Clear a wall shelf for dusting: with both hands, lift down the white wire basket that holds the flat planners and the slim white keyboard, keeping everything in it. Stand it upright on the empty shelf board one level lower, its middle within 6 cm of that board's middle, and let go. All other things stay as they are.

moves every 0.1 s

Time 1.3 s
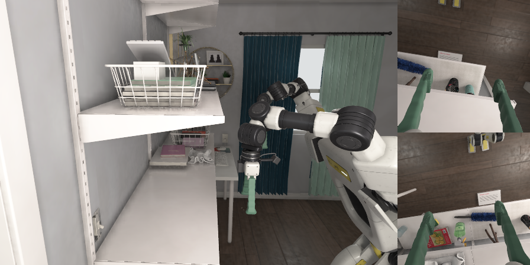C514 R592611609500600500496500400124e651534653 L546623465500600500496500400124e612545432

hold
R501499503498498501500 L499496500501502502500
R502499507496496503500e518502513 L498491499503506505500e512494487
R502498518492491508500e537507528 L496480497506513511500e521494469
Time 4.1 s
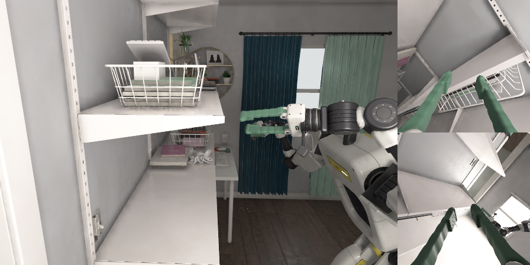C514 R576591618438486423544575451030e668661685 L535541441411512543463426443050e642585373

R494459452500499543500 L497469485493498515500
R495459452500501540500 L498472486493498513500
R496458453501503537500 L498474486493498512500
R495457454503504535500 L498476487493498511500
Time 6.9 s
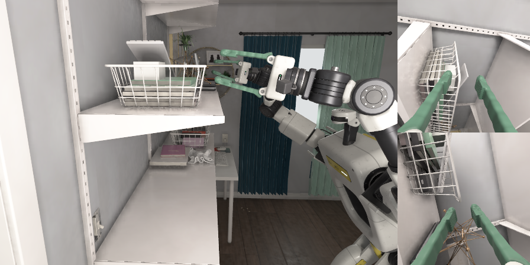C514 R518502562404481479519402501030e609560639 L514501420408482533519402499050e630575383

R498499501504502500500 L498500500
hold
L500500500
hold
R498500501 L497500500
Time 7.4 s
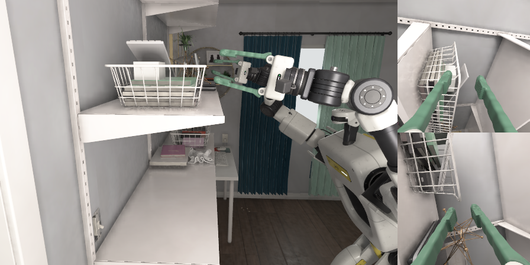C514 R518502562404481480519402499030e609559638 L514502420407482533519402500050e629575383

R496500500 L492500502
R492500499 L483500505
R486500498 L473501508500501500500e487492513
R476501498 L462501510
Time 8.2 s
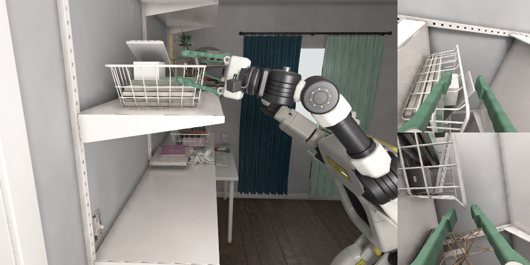C514 R499502560404482481518402499030e608557631 L487502427408482535519402499050e614567400

R473499497e502490484 L471499507
R479499498e500495486 L477499505
R483500498500500501470e499497487 L482499505500499500460
R486500499e500497490 L486499504500499500460
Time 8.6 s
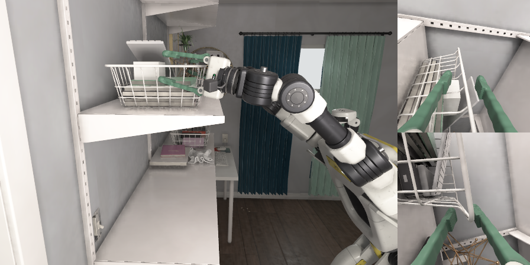C514 R489502559404482481519402499030e608554624 L476502430408482535519402499050e608562413

R490500499 L490500504500499500460
R494500499 L494500502
L498500500500500500460
hold
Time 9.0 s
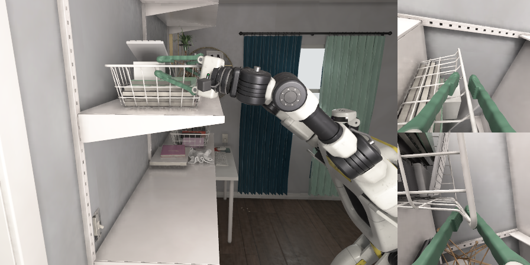C514 R486501559404481481520402500006e608553621 L474502431408482534519402499013e606560418

hold
hold
hold
R500499499 L499498499
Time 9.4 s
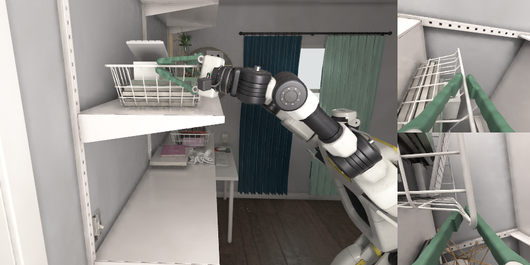C514 R486501559404481481520402500006e608553621 L474501431408482534519402499006e606559418

R501495499 L500494499
R504488499 L503487499
R507481499 L507480499
R513475499 L513474499
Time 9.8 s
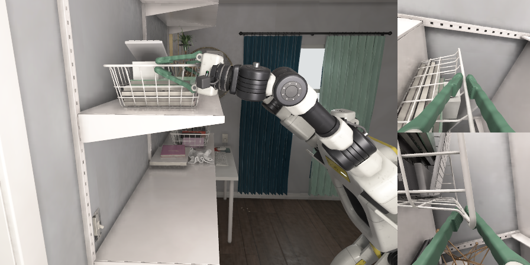C514 R485500559403484481517401498006e609551619 L473501430407485535516401499006e606555424

R520474500 L520472500
R521479501 L521475501
R516482502 L516478502
L507483504500500506500e499504494
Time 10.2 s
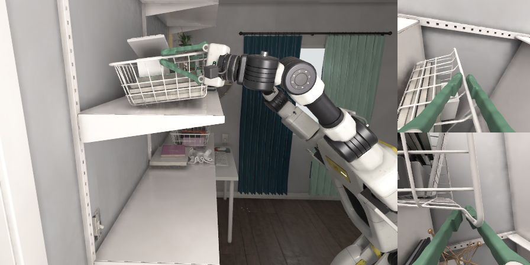C514 R490495558403485481516401498006e611548618 L477495430407486534514401499006e608550428

Le499508486
R501495500499500503500 Le498506493
L504489500e498504497
R509490500499500504500 L508487501500500506500e498504497
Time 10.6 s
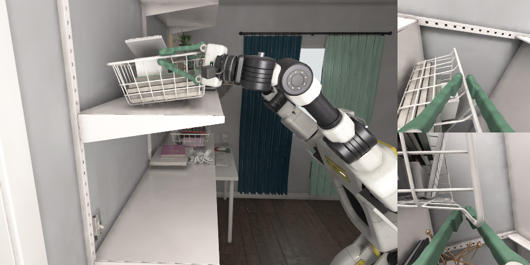C514 R488495558403485481516401499006e611548618 L475496430407485534515401499006e609551426

L511485502e498504497
R511489502
L506489503499501505500
R505493501499500504500
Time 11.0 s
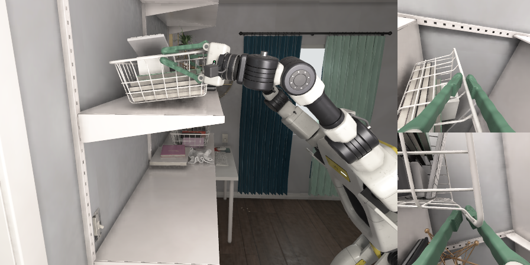C514 R489494558403484481517401499006e611548618 L477495430407485534516401499007e608551427

hold
hold
R512489500 L512486500
R519486500 L518483501
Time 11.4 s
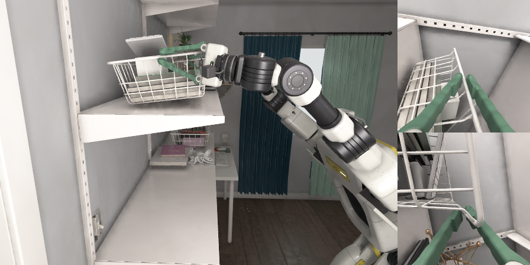C514 R489495558403484481517401499006e611548619 L476495430407484534516401499007e609551426

R528483499 L527481500
R536481499 L535480500
R546481498 L546480499500501506500
R554482498 L555480499
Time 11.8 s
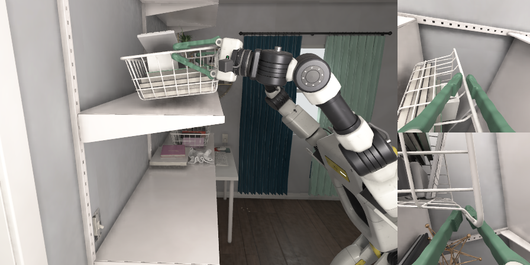C514 R500491558403483482517401499006e615545623 L487492430407484533516401500007e614556410

R560485498 L561482499
R562486499500498503500 L563482500
R562488499500495503500 L562485501
R561491499500492503500e508504527 L561487501e515518475
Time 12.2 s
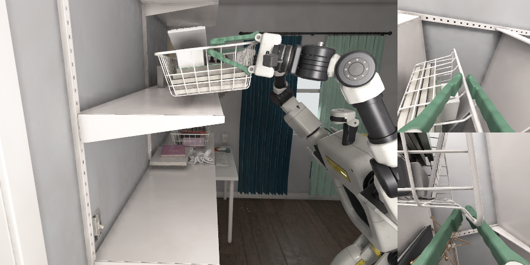C514 R524488556404484479517401499006e622541632 L511489428407484533517401500007e624563394

R560493499501490503500e503510527 L559490501e512518479
R558493499501488503500e506509527 L557491501e509517481
R559493498501487503500 L558491500501503506500e512514482
R560495498502487503500 L559491500
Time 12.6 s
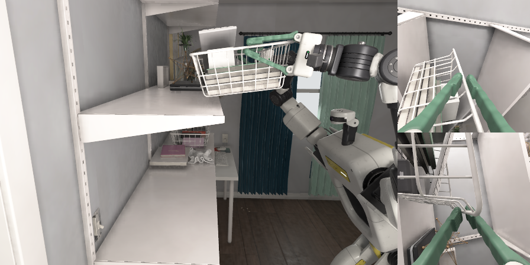C514 R548488555409484463518402499007e626544643 L534489427407484533517401500007e631569386

R557498498502488502500 L556494500
R551502499501489501500 L550498501
R540510500500490501500 L539507502
R530519500500492502500 L529516502
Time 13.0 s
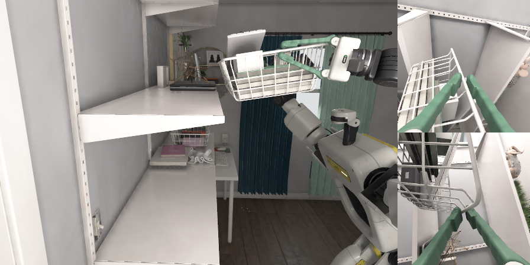C514 R569492554416485448519402499007e630546653 L555492427408483534518402499009e639573379

R522531500501493502500 L521527502
R518539500500493501500 L517537501
R515545500500495501500 L515543501
R512548500 L513545501500501505500
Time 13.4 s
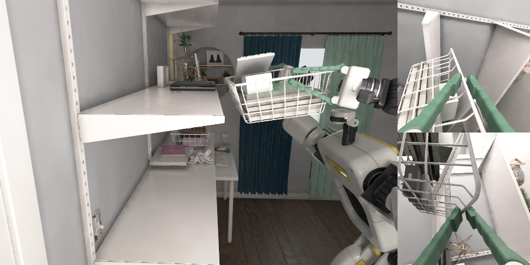C514 R577510554421485441519402499007e629556663 L562511426408483534518402499010e648588370

R509550501499499502500 L510546502
R505550501 L507546502
R500551502 L503546503
R497550502498500500500e493526513 L500545503
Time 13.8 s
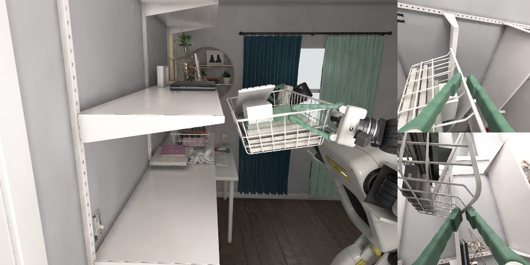C514 R578533554421484440520402499007e626567669 L563535426408482535518402499010e669604363

R493549502 L496543503e541516498
R489546502498500500500 L492540504e529513500
R482540503 L485533505500501506500e515506501
R476533505498500501500 L478528507
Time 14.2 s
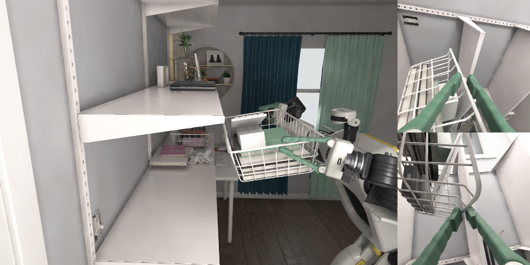C514 R572555554421485440519402501007e622581673 L558557427408483535518402500011e683609363

R467527508498500500500e496550513 L469520510501501506500
R461521511497501500500e501546512 L462515513
R457515514496502501500e498549507 L458509516
R457512515496502501500e496546502 L458506517
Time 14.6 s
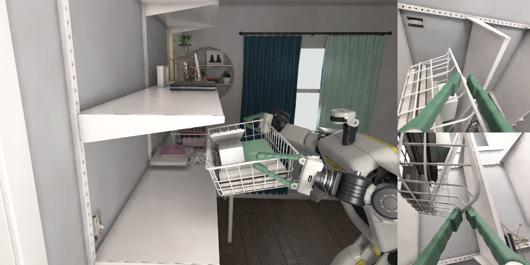C514 R554568558420485442517401502007e621602677 L540569430408482534519402500012e672608363

R469505512497502502500e498531500 L470500514
R484500508e499518499 L484495510
R495495504498501502500e498509498 L494488507
R497497504498501501500e499504498 L495491506
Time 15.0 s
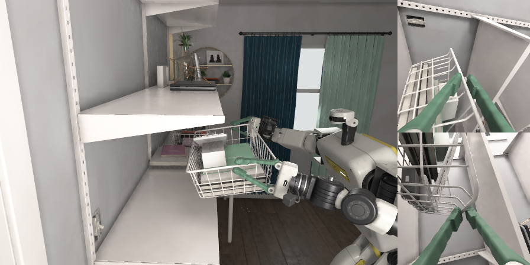C514 R541573562418485445516401503007e620611677 L528574434408482535519402499010e661608364

R494495503e502496502 L493491506
R490497503498500502500e506482504 L489493507
R490499504498501502500e510469507 L488495509
R491499506e511467506 L490496510
